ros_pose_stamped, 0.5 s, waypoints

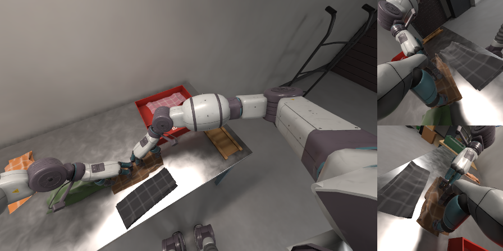R 456 107 34, -1 1 -100, -26 97 2, 56, tips 21 21 153, 30 95 155, 6 100 155. L 395 246 35, 1 -3 -100, -26 97 -3, 55, tips 21 -22 153, 30 -94 155, 6 -99 154. Base. Head -14 54. Camera 164 -18 672, 56 -14 -81, -25 -97 0
right_pose: {position: {x: 0.4556, y: 0.1072, z: 0.0338}, orientation: {x: 0.130, y: -0.991, z: -0.008, w: 0.004}}
right_gripper: {position: 0.0559}
right_thumb: {thumb_x: 0.0212, thumb_y: 0.0209, thumb_z: 0.1533}
right_index: {index_x: 0.0296, index_y: 0.0948, index_z: 0.1546}
right_middle: {middle_x: 0.0057, middle_y: 0.0996, middle_z: 0.1549}
left_pose: {position: {x: 0.3953, y: 0.2461, z: 0.0348}, orientation: {x: -0.131, y: 0.991, z: -0.016, w: 0.001}}
left_gripper: {position: 0.0549}
left_thumb: {thumb_x: 0.0214, thumb_y: -0.0215, thumb_z: 0.1532}
left_index: {index_x: 0.0297, index_y: -0.0945, index_z: 0.1546}
left_middle: {middle_x: 0.0057, middle_y: -0.0992, middle_z: 0.1545}
base: {forward: 0.0000, left: 0.0000, turn_left: 0.000}
head: {pan: -0.250, tilt: 0.951}

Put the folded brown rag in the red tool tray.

right_pose: {position: {x: 0.4560, y: 0.1063, z: 0.0199}, orientation: {x: 0.130, y: -0.991, z: -0.007, w: 0.004}}
right_gripper: {position: 0.0537}
right_thumb: {thumb_x: 0.0213, thumb_y: 0.0210, thumb_z: 0.1533}
right_index: {index_x: 0.0296, index_y: 0.0949, index_z: 0.1545}
right_middle: {middle_x: 0.0057, middle_y: 0.0946, middle_z: 0.1549}
left_pose: {position: {x: 0.3951, y: 0.2461, z: 0.0220}, orientation: {x: -0.128, y: 0.992, z: -0.014, w: 0.001}}
left_gripper: {position: 0.0536}
left_thumb: {thumb_x: 0.0211, thumb_y: -0.0220, thumb_z: 0.1532}
left_index: {index_x: 0.0296, index_y: -0.0942, index_z: 0.1545}
left_middle: {middle_x: 0.0063, middle_y: -0.0953, middle_z: 0.1545}
base: {forward: 0.0000, left: -0.0001, turn_left: 0.000}
head: {pan: -0.248, tilt: 0.951}
